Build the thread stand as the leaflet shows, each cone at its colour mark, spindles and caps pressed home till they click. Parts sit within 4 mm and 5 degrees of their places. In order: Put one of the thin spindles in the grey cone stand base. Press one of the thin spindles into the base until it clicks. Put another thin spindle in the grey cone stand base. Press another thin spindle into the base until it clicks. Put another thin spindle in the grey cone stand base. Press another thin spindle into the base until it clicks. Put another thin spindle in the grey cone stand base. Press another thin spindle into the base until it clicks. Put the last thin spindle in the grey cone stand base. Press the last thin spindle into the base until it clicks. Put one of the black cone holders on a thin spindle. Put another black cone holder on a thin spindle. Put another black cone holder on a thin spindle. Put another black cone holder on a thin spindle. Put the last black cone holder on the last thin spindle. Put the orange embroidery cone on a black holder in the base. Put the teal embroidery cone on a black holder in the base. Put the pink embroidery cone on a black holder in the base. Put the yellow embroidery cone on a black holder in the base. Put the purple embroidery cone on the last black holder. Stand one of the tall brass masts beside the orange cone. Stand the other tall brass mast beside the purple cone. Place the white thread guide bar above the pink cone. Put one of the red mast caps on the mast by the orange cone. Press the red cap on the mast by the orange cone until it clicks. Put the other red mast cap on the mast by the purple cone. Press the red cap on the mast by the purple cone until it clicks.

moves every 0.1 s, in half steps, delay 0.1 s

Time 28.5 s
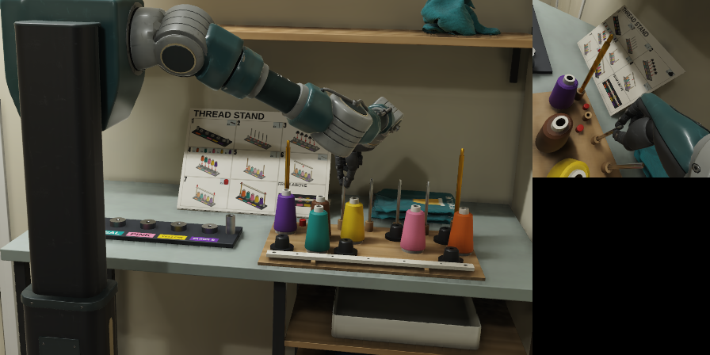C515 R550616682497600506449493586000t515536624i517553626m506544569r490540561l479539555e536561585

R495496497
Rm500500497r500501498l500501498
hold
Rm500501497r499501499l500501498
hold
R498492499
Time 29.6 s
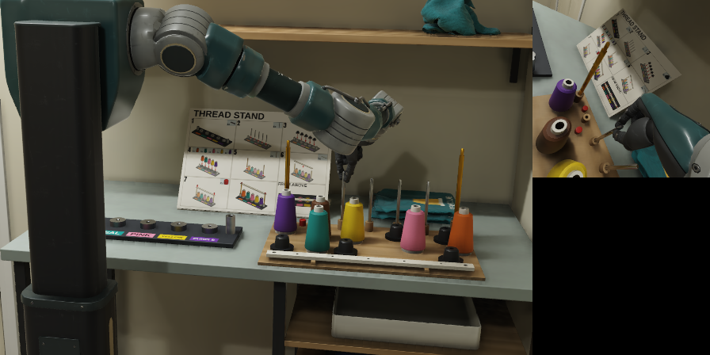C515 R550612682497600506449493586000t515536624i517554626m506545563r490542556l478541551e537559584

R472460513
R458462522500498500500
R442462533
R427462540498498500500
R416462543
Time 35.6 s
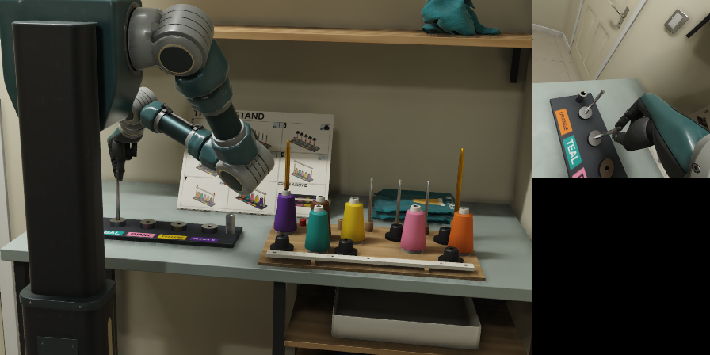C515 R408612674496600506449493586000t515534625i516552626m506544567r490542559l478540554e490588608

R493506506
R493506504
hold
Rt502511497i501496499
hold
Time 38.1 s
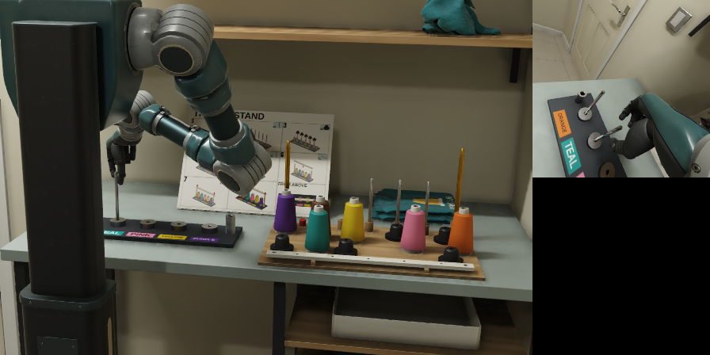C515 R406614675496600506449493586024t515520624i515574625m506544574r490541565l479539560e488588609

R492502483
R490504476r500500501
R491506480
R495510489
R497514497
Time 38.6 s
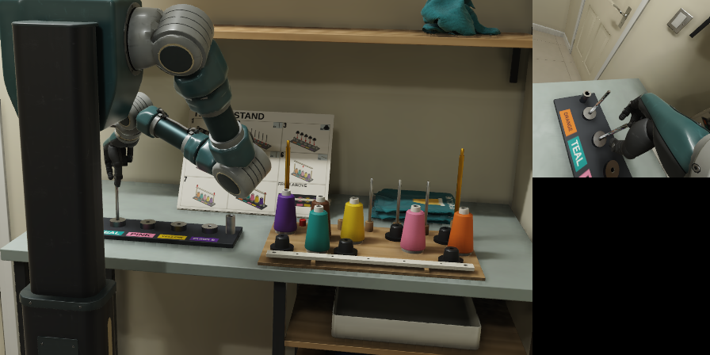C515 R405615672496600506449493586024t515520624i515574625m506544574r490540566l479539560e488590607

R498516499
R498516499
R500520498m500500502
R500518498
hold
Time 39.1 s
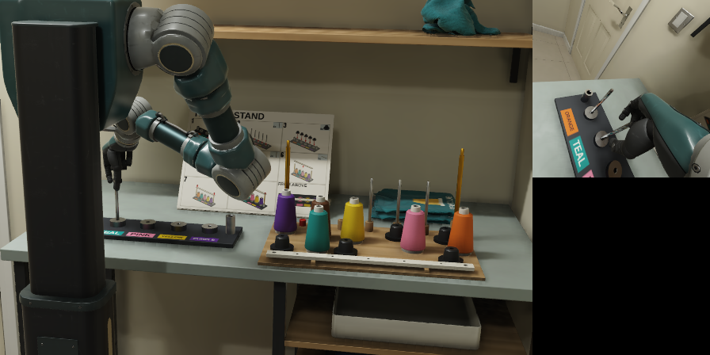C515 R405617672496600507449492586024t515520624i515573625m506544571r490540566l479539560e488590606

hold
R499498496t500502500i500499500
R499480494t500506499i500494499m500500502r500500498l500500498
R499460496t501510498i501491498m500500497r500500497l501500497
R501444498t500499500i500501500m500500501r499500500l501500500e504482526
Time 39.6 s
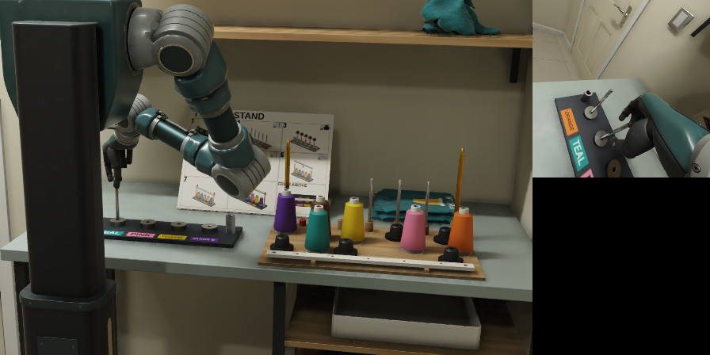C515 R405615672496600506449493586019t515524624i515570625m506544573r490540565l478539559e488590606

R510448498m500500502r500500502
R524462498i499505501m500500502r500500502l500500502
R549470498500502500500m500500501
R572474499
R592478498498502500500
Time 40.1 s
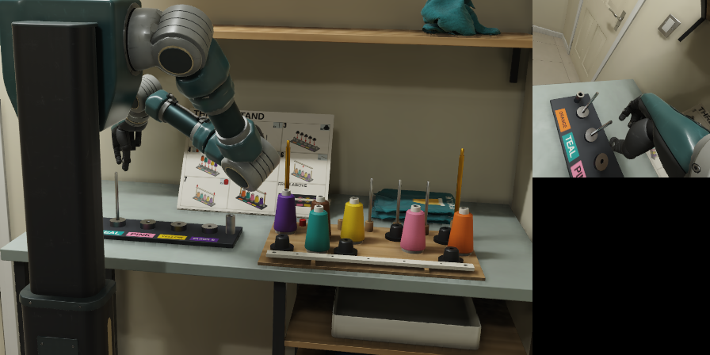C515 R413604672496600506450492586022t515521624i515572625m506543574r490540566l479539560e493586609

R602484498498502500500
R606488497499504502500
R606494497
R606498495500504500500
R605502493
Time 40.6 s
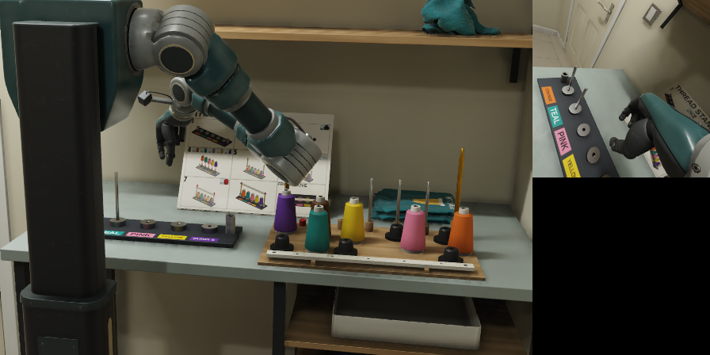C515 R441600671495600505452493588022t515521624i515572625m506543574r490540566l479539560e514580599

R605504493500504500500
R607508493500506500500e569446438
R607510491
R607510491500504500500
R605510491500506500500
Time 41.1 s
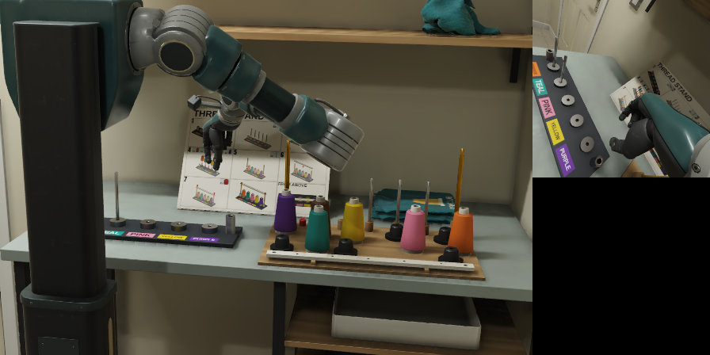C515 R470602669495600505456493589022t515521624i515572625m506543574r490540566l479539560e532568582

R605508491500506500500
R605506493500504500500
R606506495500504498500
R606508497500504498500
R607506499500504500500
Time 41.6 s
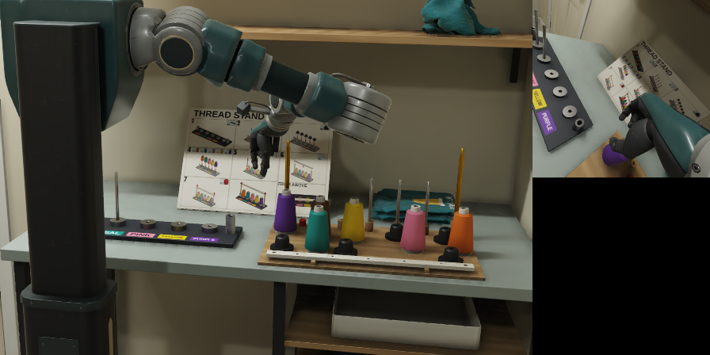C515 R499605668495600505460493591022t515521624i515572625m506543574r490540566l479539560e543552569

R606504503500506500500
R607502507502506500500
R606504511502504500500
R604504514500504498500
R602502521500506498500
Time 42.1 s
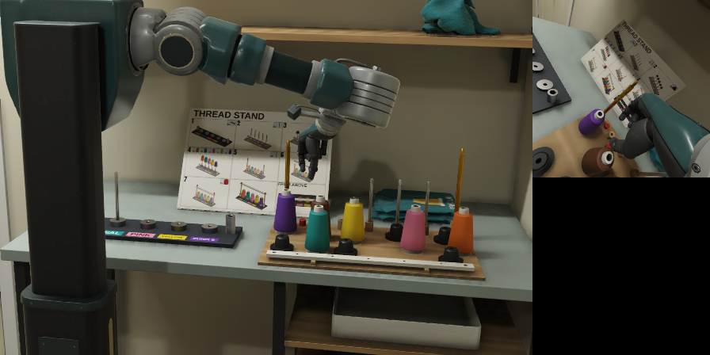C515 R526606669495600506464493593022t515521624i515572625m506543574r490540566l479539560e546544565

R602500523501506498500
R603500527501506498500
R601502527501506498500
R589502528501506498500
R575502523501506498500
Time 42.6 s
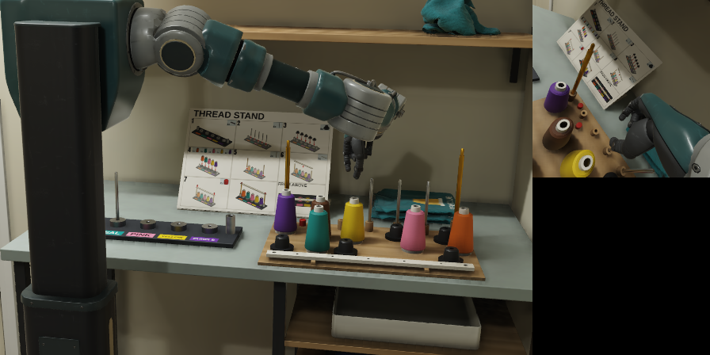C515 R557607676497600507469493595022t515521624i515572625m506543574r490540566l479539560e543551573

R556504517500506498500
R535506510500506498500
R515504503
hold
hold
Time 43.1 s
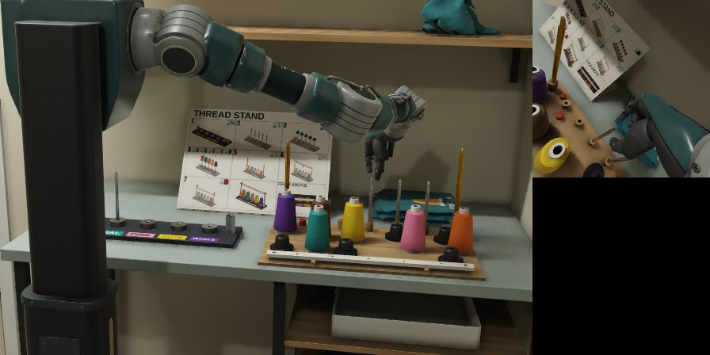C515 R568609680498600507473493596022t515521624i515572625m506543574r490540566l479539560e540554583

hold
R498498499
R498500499t500503500i500498500
R496508499t500505500i500496500
R493518498t500505500
R493524498t500504500i500496500
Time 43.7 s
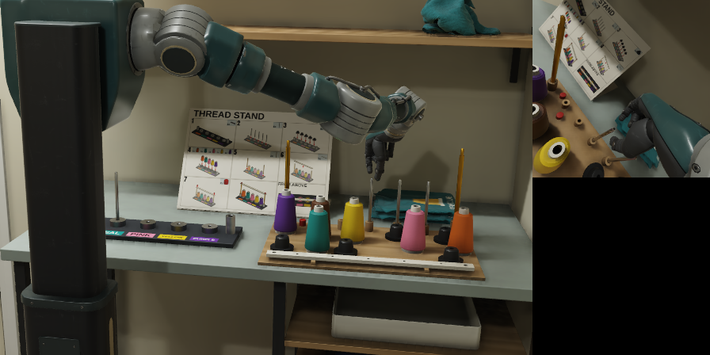C515 R568609680498600507473493596019t515524624i515571625m506543574r490540566l479539560e540554583

R495524497t500504500i500496500
R496520499t500504500i500496500
R496516499t500504500i500496500
R498508499t500504500i500496500
Rt499504500i500496500
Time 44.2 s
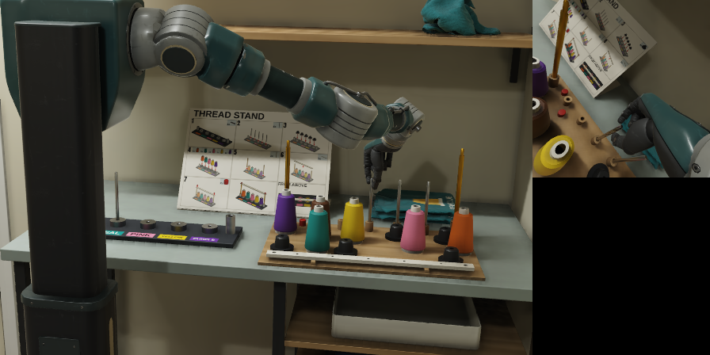C515 R568616680498600507473493596010t515530624i515565625m506543574r490540566l479539560e538557584

R497498497t499504500i500496500
Rt500504500i501495500
Rt500504500i500495500
Rt500504500i500495500
Rt500504500i500495500
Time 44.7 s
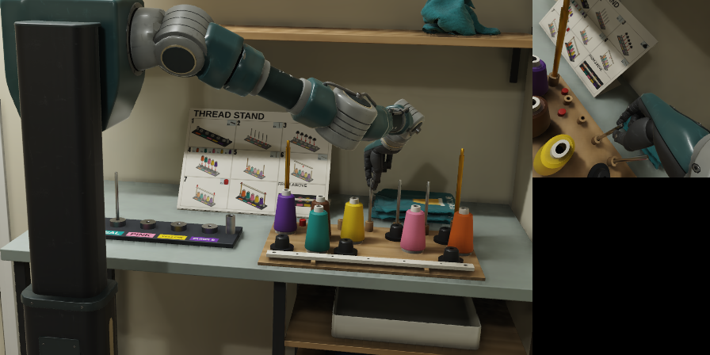C515 R568616680498600507473493596000t515536624i516558625m506543574r490540566l479539560e538557584

Rt500502499i500498499
Rt501506498i501494498m500500498r500500498l500500499
Rt501510496i502491496m500500497r500500497l500500497
Rm500500497l501500497
Rt501510497i502490497m500500497r500500497
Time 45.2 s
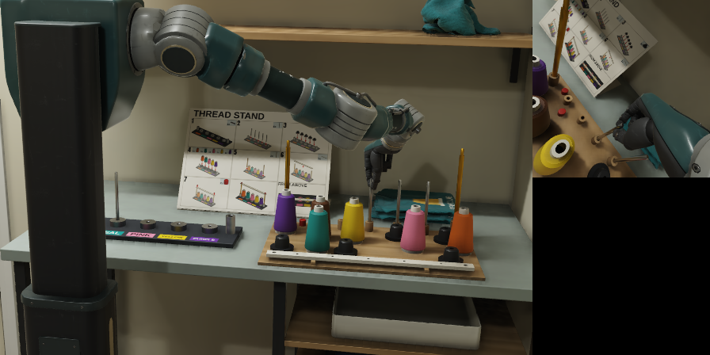C515 R568616680498600507473493596000t515538624i516556625m506544573r490540565l479539558e538557584

R495494497i501490497m500500497r500500497l501501498
Rm500500497l500500498
Rt501510497i501489496m500500497r500500497l500500498
Rm500500497l500500498
Rt502511496m500500497r500501497l500501498
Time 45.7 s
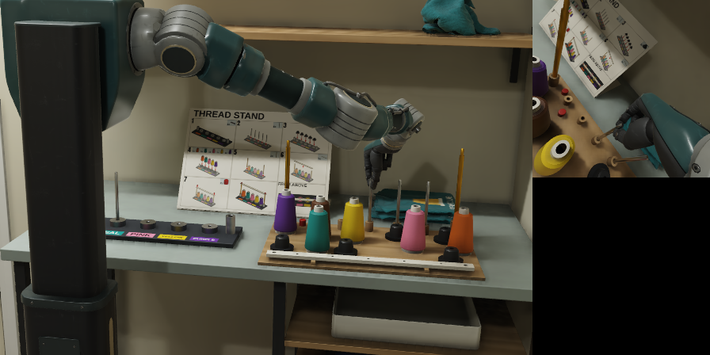C515 R568616680498600507473493596000t515538624i516556625m507544568r490540560l479540555e538557584

Rm500500497l500501498
R497492497
R497484497m500501498r499501498l500501498
R497474497
R495466497
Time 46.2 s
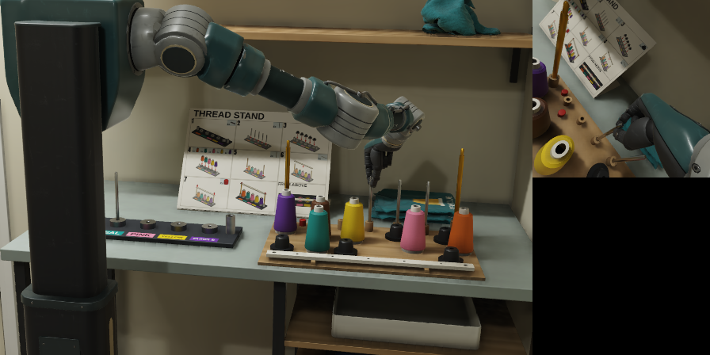C515 R568614680498600507473493596000t515538624i516556625m507544564r490541557l478541552e538557584

R491458496m500500499r500502499e510480489
R481454496e513478487
R466452494
R449452494
R430448492
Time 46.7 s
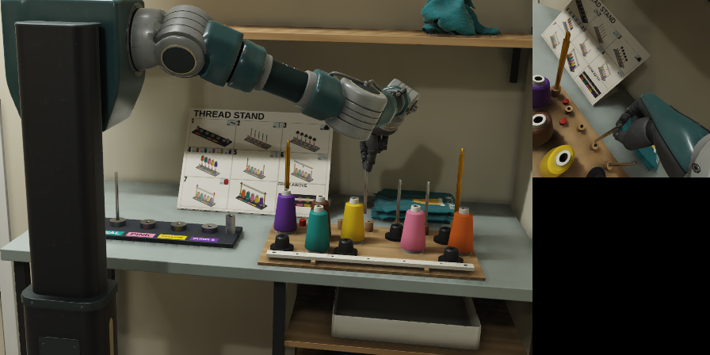C515 R564605680498600507473493596000t515538624i516556625m507545563r490543556l478541551e542551579

R413446490
R403446491
R399446490
R395450490500500500500
R390458489
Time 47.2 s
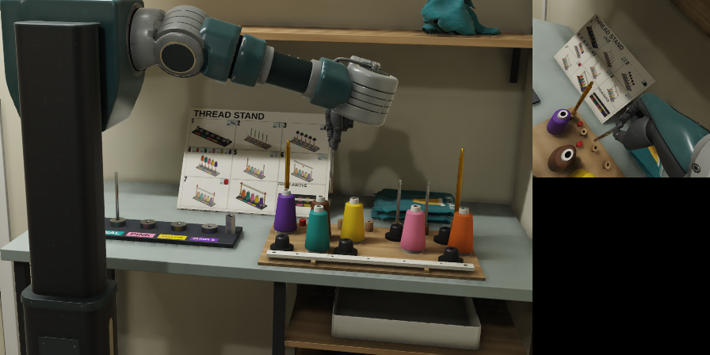C515 R539589678498600507473492596000t515538624i516556625m507545563r490543556l478541551e546544571

R389468490498500500500
R387476490
R385488491
R384500489500502500500
R384512489
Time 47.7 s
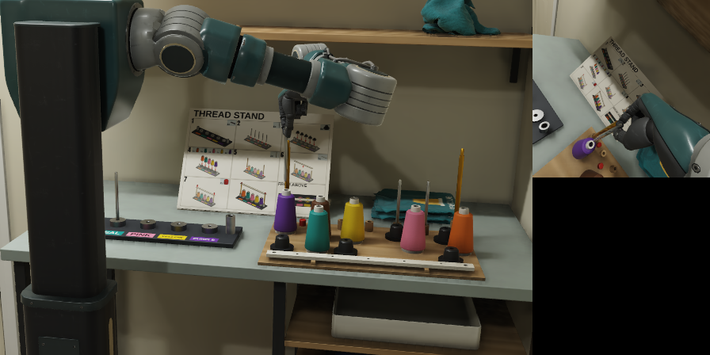C515 R510583676499600507473493596000t515538624i516556625m507545563r490543556l478541551e545544572

R385518491
R387524492
R389528492500502500500
R389530492
R387528492
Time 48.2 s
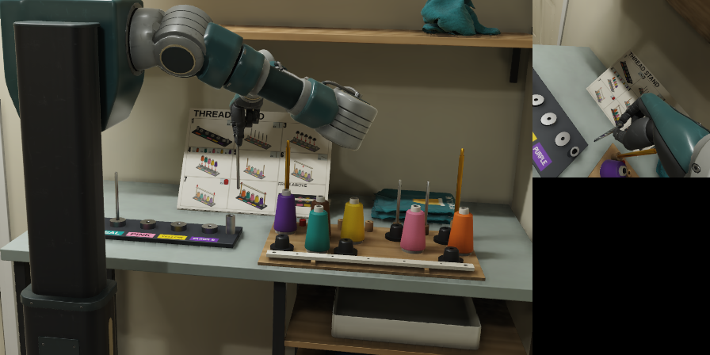C515 R480590675498600507475493597000t515538624i516556625m507545563r490543556l478541551e538557583

R387528492500498500500
R387528490
R389530490
R389534492500498500500e432546543
R395536492
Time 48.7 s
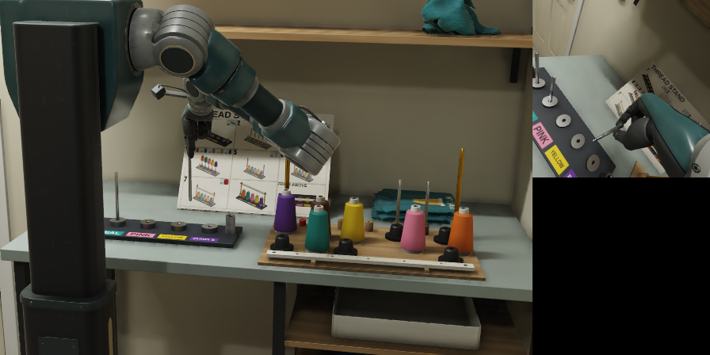C515 R450598673498600507474493596000t515538624i516556625m507545563r490543556l478541551e522573596

R402536493
R416534492
R433530494
R453522495
R470516497
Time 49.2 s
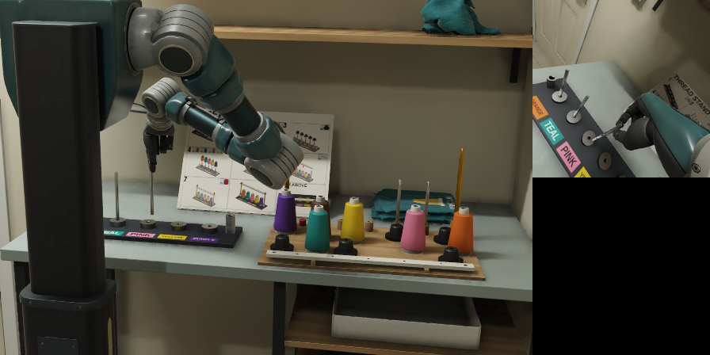C515 R428607672498600507473493596000t515538624i516556625m507545563r490543556l478541551e505583604

R485510497
hold
R498500499
hold
hold
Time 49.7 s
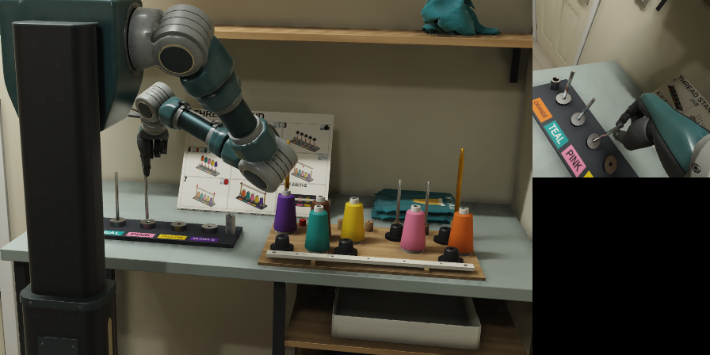C515 R426609672498600507473493596000t515538624i516556625m507545563r490543556l478541551e502585604

hold
hold
R500500498
hold
R498500499
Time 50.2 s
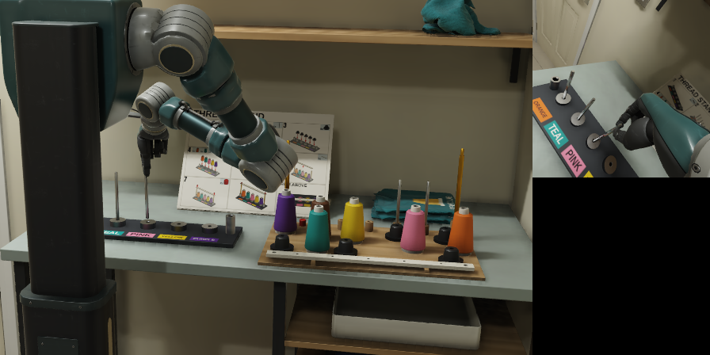C515 R426609672498600507473493596000t515538624i516556625m507545563r490543556l478541551e502585604

hold
hold
hold
R498502500
hold
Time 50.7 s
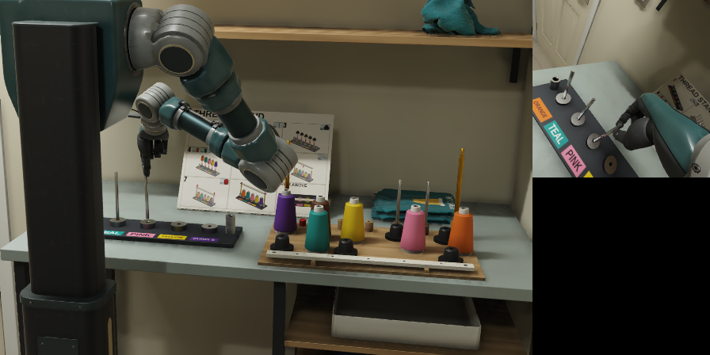C515 R426609672498600507473493596000t515538624i516556625m507545563r490543556l478541551e502585604

R498504500
R498504500
R498506500
R500504500
R500504500
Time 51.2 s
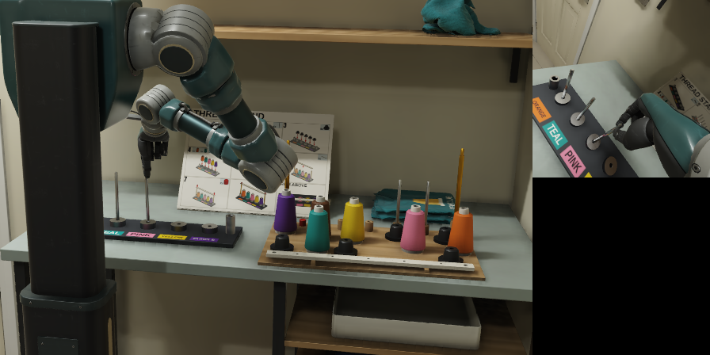C515 R426610672498600507473493596000t515538624i516556625m507545563r490543556l478541551e502585604

R498504499
hold
R498502499
R498502499
R500504498
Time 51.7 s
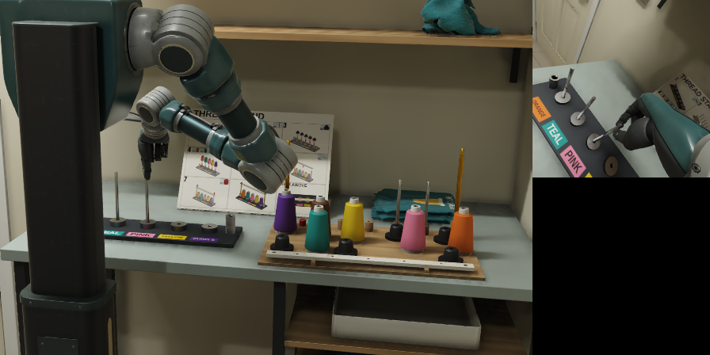C515 R426611673498600507473493596000t515538624i516556625m507545563r490543556l478541551e502586603

Rt501510497i502489496
R498502499
R497504497
R499508494
R501510494
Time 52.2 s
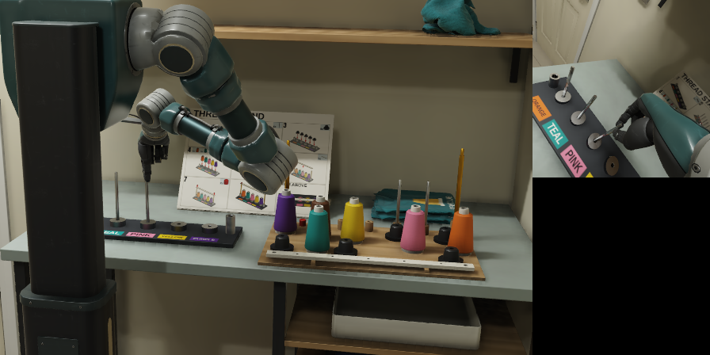C515 R426613672498600507473493596000t515538624i516555625m507545563r490543556l478541551e502586603

R501508494
hold
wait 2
R498500499t501505498i501495498
R498502499t501500500i500499500
Rt500499500i500501500
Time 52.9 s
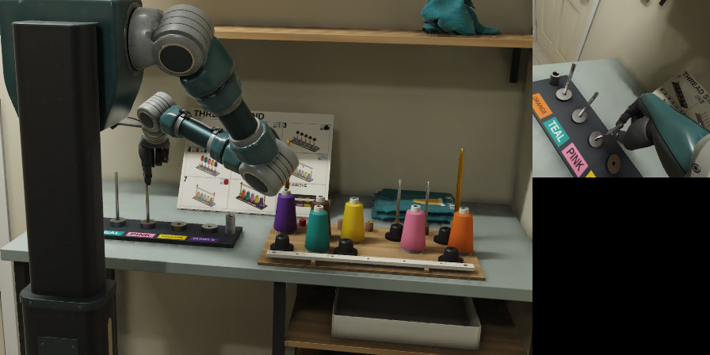C515 R426614672498600507473493596000t515537624i516556625m507545563r490543556l478541551e502586601

Rt500499500i500502500
Rt500498500i500502500
Rt500497500i500503500
Rt500492500i499508500m500499504r500498504l500500502
Rt500487500i499513500r500499503l500499503
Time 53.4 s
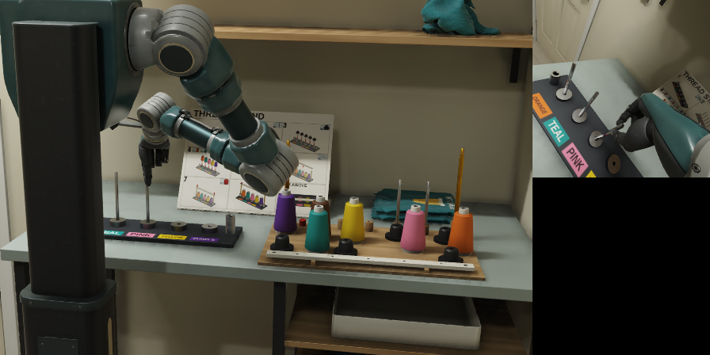C515 R426615672498600507473493596003t515534624i516559626m507545563r490543556l478541551e502586601

Rt500488500i499513500m500498505r500498507l501498506
Rm500500506r500500504
Rm500500506r500500504l500500503
Rm500501505r500500502l500500502
Rr500500502l500500502
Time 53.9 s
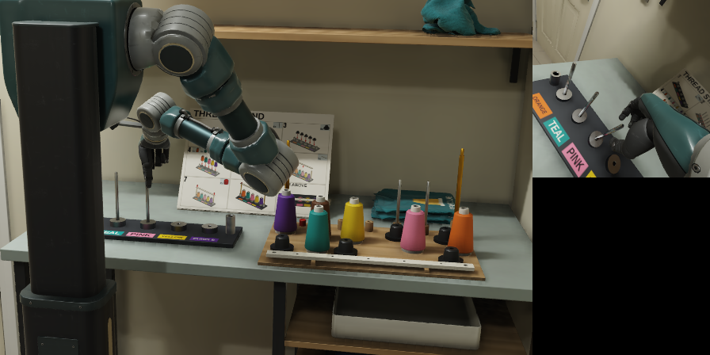C515 R426615672498600507473493596023t515521624i515573626m507543572r490541563l478540557e502586601

hold
R497500497r500499501
R491500490r500499501
R486502483
R487506487r500500501
R492510492r500500501
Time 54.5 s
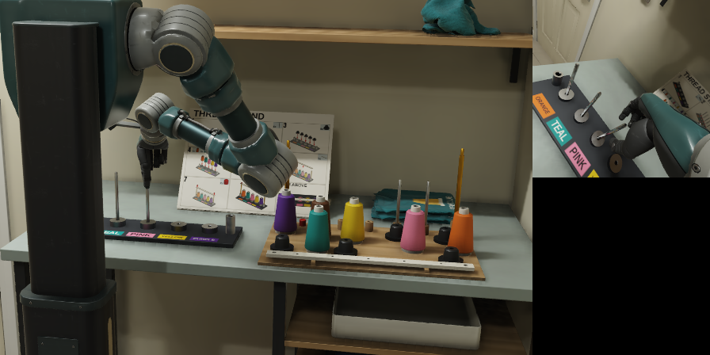C515 R425615670498600507473493596024t515520624i515573626m507544574r490540565l478539559e502587601

R495512497
R498512499
R498514499
R499518496m499500502
R499518496e504498499
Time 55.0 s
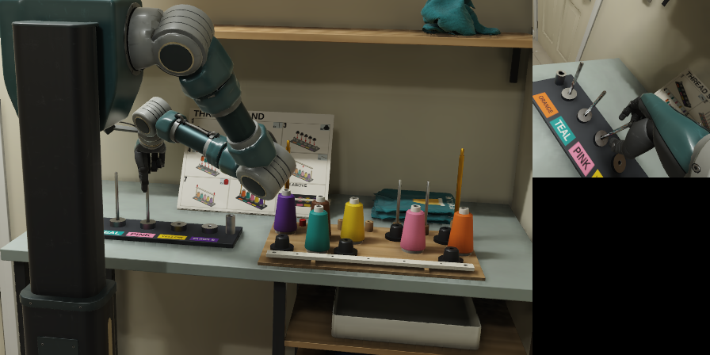C515 R424617670498600508473492596023t515520624i515573626m507544572r490540566l478540559e501588600

hold
hold
R499512496i500499500m500500505
R499498496t500501500m500500503
R499480496m500500504
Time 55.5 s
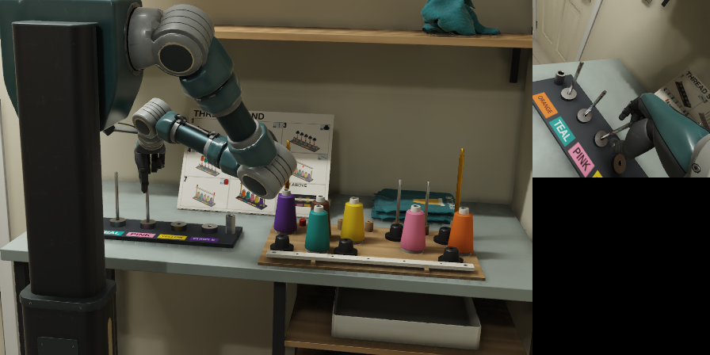C515 R424617670498600508473492596023t515520624i515573626m506543571r490540566l478540559e501588600

R499460496m500500503
R499446496m500500501
R508454500
R520466505500502500500m500500499
R544470512500504500500
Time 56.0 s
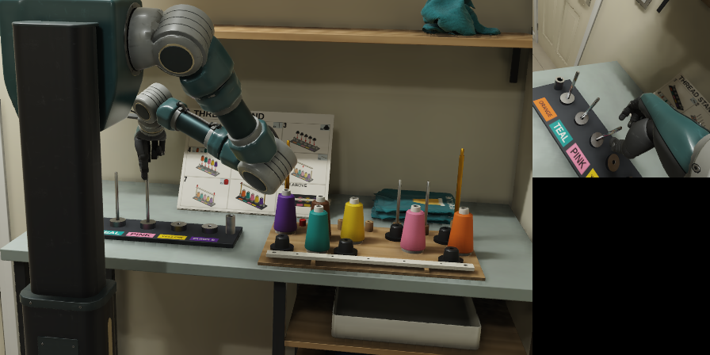C515 R425608669498600507473493596022t515521624i515573626m506543575r490540566l478540559e502586603

R566468519500506500500
R586466524500506500500
R596464524500506500500e566456484
R601464525500506500500e569452479
R602466523500506500500
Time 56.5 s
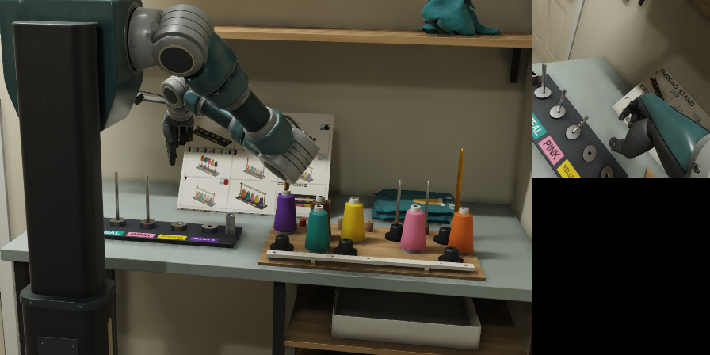C515 R441601674498600507477493597022t515521624i515573626m506543574r490540566l478540559e514578601

R604468522500506500500
R604470520500508500500
R605472518500508500500
R605474516500508500500
R606474513500508498500
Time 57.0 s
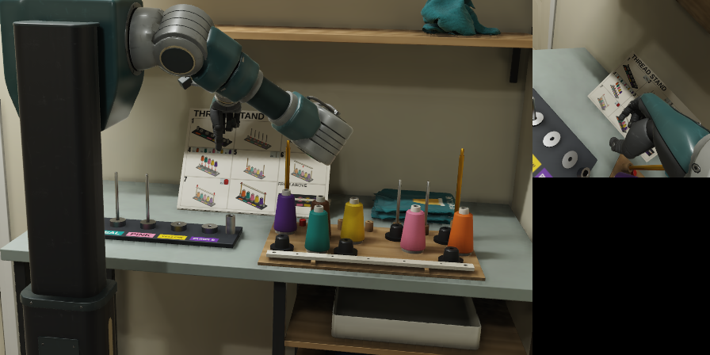C515 R470592680498600507484493598022t515521624i515573626m506543574r490540566l478540559e529566593

R606476511501508498500
R608478511502508500500
R609480509500508500500
R608484505500508500500
R608492503500508500500
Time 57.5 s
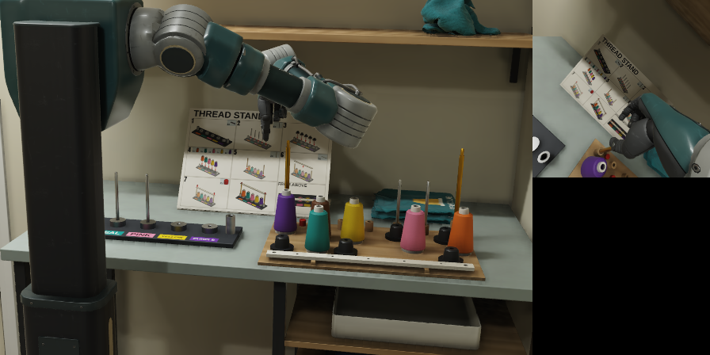C515 R502585684499600507491493599022t515521624i515573626m506543574r490540566l478540559e539555583

R609502500500508500500
R610508496500508500500e518468471
R607518493502508500500
R606526489501508498500
R604532487500508498500
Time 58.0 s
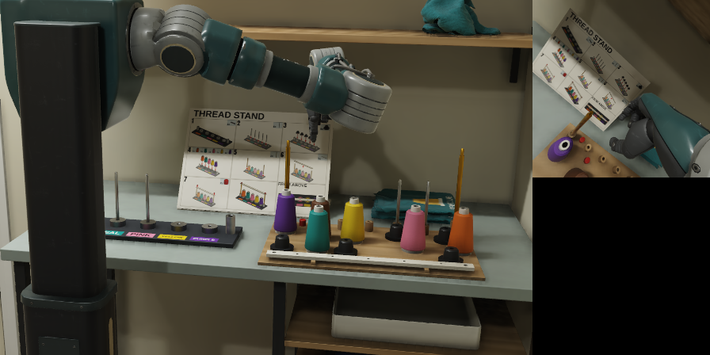C515 R532587684499600507499493600022t515521624i515573626m506543574r490540566l478540559e544547575

R604534487500508500500
R602536488500508500500
R602540488501508498500
R600540486501506498500
R598540487500506500500
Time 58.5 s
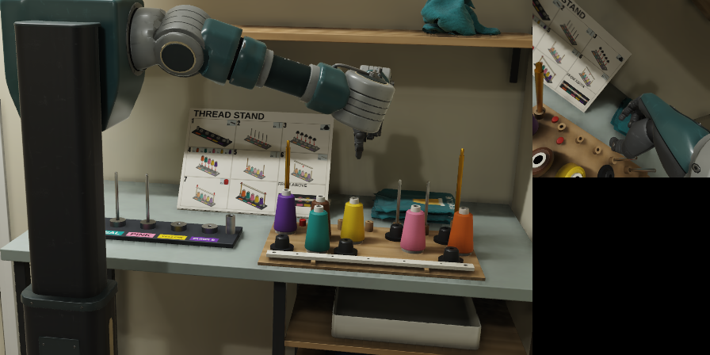C515 R561596681500600507506493600022t515521624i515573626m506543574r490540566l478540559e544547573

R590538489500506500500
R576536490501506498500
R553528491501504498500
R533520492500504498500
R515510494
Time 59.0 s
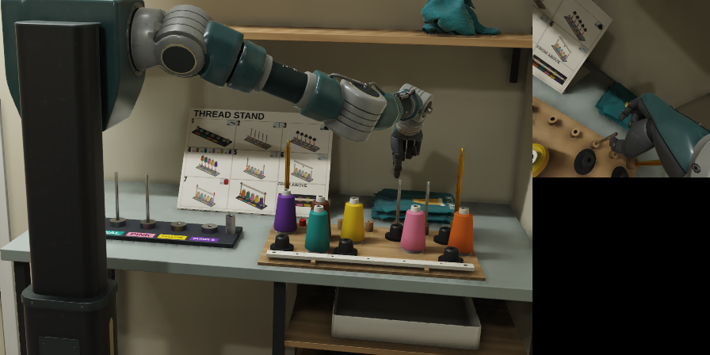C515 R583607678500600507510493599022t515521624i515573626m506543574r490540566l478540559e541552580

hold
hold
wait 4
R497496497
hold
hold
